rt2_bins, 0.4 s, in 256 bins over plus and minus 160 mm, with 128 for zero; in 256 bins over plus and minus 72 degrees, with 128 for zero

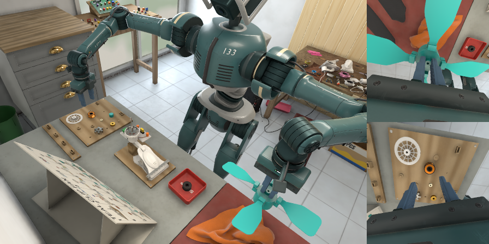R 435 -444 915, 0 1 -100, -93 -38 0, 50. L 387 414 1076, 0 -1 -100, 2 -100 1, 13. Base. Camera 821 459 1615, -58 -47 -67, -68 73 7

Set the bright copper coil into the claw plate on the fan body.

0 129 120 88 128 128 116 138 128 128 128 128 128 128 255 128 128 128
